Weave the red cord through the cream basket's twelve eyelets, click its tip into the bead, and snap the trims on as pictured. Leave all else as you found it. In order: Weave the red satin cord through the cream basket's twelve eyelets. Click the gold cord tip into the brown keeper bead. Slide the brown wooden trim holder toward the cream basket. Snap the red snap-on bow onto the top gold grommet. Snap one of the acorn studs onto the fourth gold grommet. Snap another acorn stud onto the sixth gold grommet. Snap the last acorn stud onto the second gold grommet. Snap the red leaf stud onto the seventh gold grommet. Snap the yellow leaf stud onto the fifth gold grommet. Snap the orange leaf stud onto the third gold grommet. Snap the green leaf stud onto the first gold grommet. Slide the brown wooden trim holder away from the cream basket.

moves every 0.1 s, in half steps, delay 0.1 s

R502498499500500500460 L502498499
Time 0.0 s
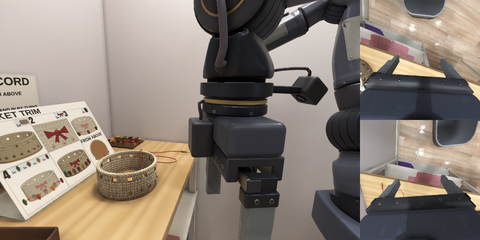C511 R542538406500600500508500400110e607445379 L515540297500600500508500400110e574451254

R502498490500492500460
R500498479498482501460
R499498462497464503500
R496498443497444503460
R495498426497428503460
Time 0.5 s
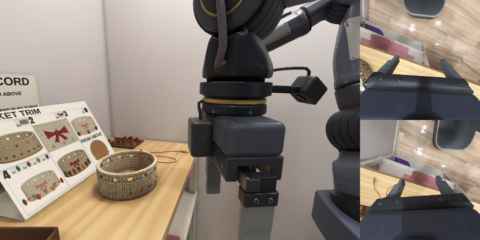C511 R541538399499600498533499406069e609445379 L515540297500600500508500400110e573452254

R495498413494416502460
R495498407493408504468
R495498407491408502500
R496498412492412499500
R495498420493422498500
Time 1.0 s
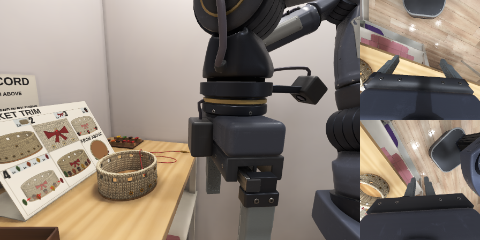C511 R539538376502600492591495459022e609446379 L515540297500600500508500400110e573452254

R497500437496440498500
R498500457497458500500
R499498474497476500500
hold
R503498497500498500500
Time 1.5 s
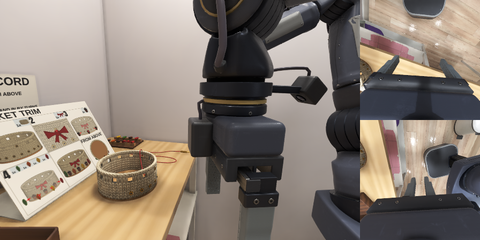C511 R538538365506599491600494493022e605445379 L515540297500600500508500400110e573452254

hold
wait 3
R503496497
hold
hold
hold
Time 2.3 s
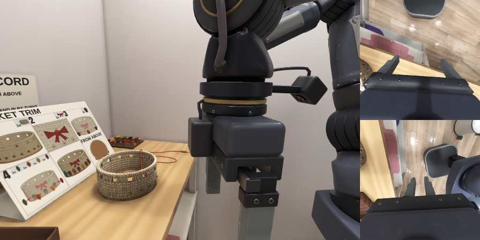C511 R539538365506599491600494493022e606445379 L515540297500600500508500400110e573452254

B501499499
B504495496
B510487491
B518477484
B525468478
L500500503 B531460472
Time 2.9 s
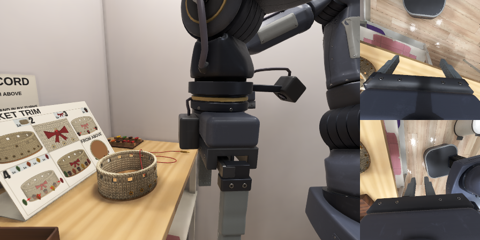C511 R535538374505599491599494489022e601445388 L509540306500600500505500400110e564452265

B535454468
B537449465
B539447463
B540446462
B540447463
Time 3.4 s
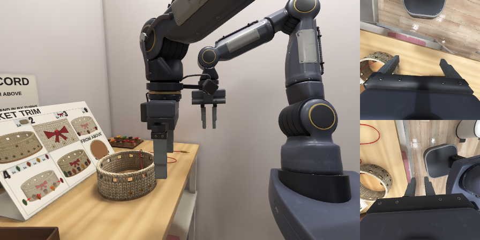C511 R524538410504599490597494477022e592445416 L490540346500600500492500400110e539452299

B538450465
B534454468
B530460472
B525467477
B519476483
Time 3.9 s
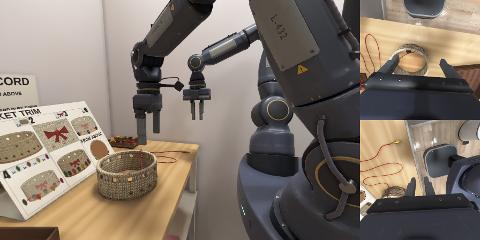C511 R519538445503599490594494466022e587445441 L477540386500600500480500402110e521451330

B512485489
B505494495
hold
hold
hold
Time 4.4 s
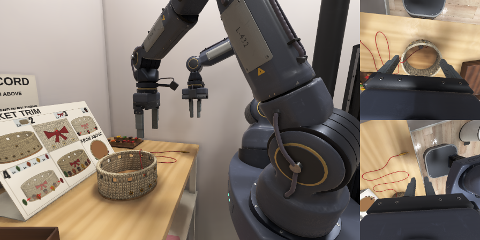C511 R518538452503599490593494463022e586445446 L475540394500600500478500403110e518451336

R500500500 L500500500
R502498499 L502498499
Re504508499 Le502506499
Re507516499 Le505512496
R502496499e510524499 L500496497e506520495
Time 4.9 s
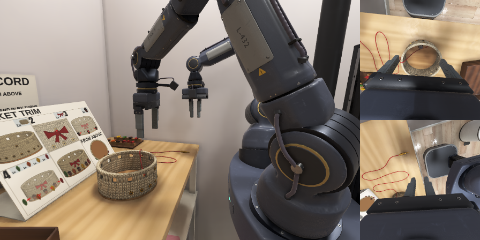C511 R518538453503599490593494463022e587447446 L475540394500600500478500403110e518453336

Re512528498 Le505524493
Re512534498 Le506530492
Re513538500 Le508532494
Re513542500 Le508536494
Re512542498 Le508536494
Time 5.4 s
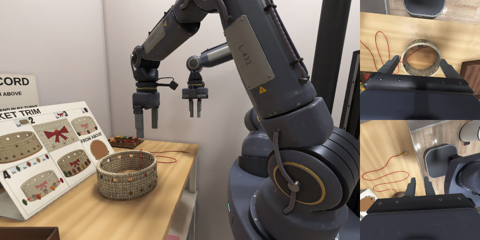C511 R518538453503599490593494463022e590456445 L474540394500600500478500402110e520460334

Re509542498 Le506538495
Re507542499 Le507538496
Re506540500 L503500497e506536498
R502500496e506534500 Le504532499
Re503528500 L502500499e502526499
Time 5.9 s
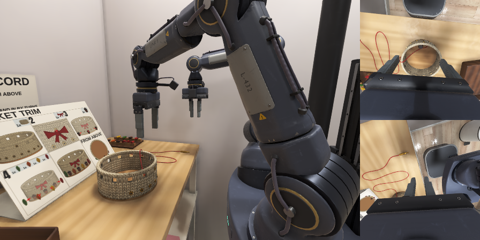C511 R518538453503599490593494463022e593467445 L475540394500600500478500403110e522470333

Re500520500 Le500520500
R502500499
hold
R502500499
hold
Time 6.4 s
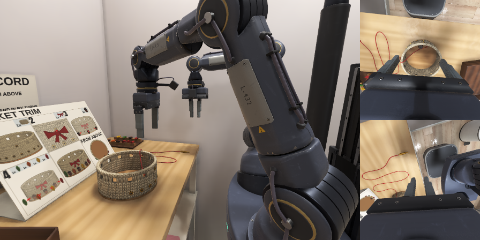C511 R518538453503599490593494463022e593469445 L475540394500600500478500403110e522472333

hold
R498506501500494500500 L494502508500502503460
R497512503500486500500 L483506520502504506460
R492522509497476500500 L468510540503506510460
R489532512497466500500 L456514553506508516500
R484544516497456500500 L443518569507510520460
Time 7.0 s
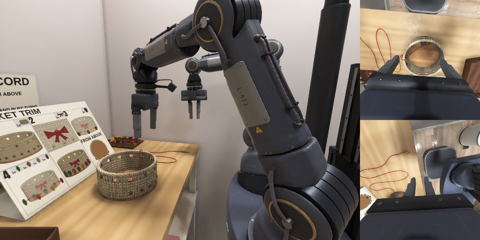C511 R516541454504599489597493476022e589469446 L470542400495600501475500403097e519475339

R481550518497450500500 L437522577507512523460
R478556521497444500500 L432526581507514523460
R478558524499438498500 L432528581508514522461
R477562525497434497500 L431530579510512521500
R475564526497434497500 L434534571508510519500
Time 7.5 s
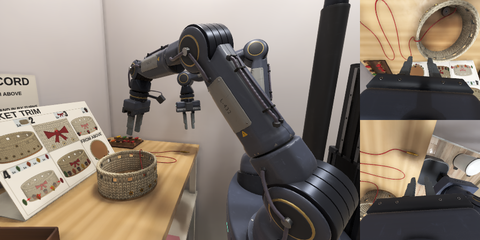C511 R511556460511599490596491526022e573469448 L452549421477597509464500407025e512486355

R475564523499434498500 L446536556509508516500
R477560522499436498500 L455540543506506510500
R478556521499440498500 L465550527
R478554521497444497500 L472566516499502498500
R483544517499454498500 L479582510496500493500
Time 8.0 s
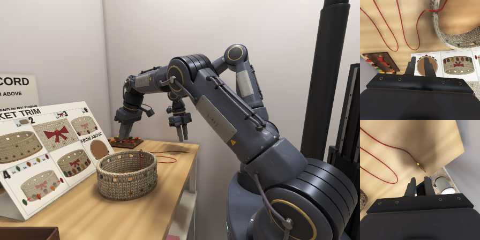C511 R504573467518598497565490575022e556474452 L439561434469594514459500409022e505499365

R486536514502460499500 L484594506495500488500
R492524509502472499500 L488584502497500490500
R494514505500482500500 L493558501496500493500
R498506501500492500500 L497528500
hold
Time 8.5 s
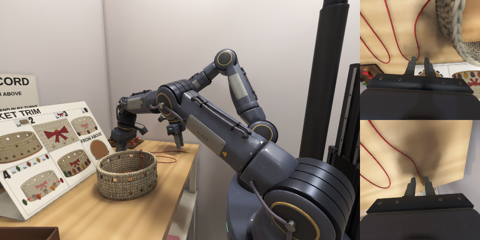C511 R501581470520598502542490590022e551477454 L435581436477597510459500409022e499512370

hold
hold
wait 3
L502496496
hold
hold
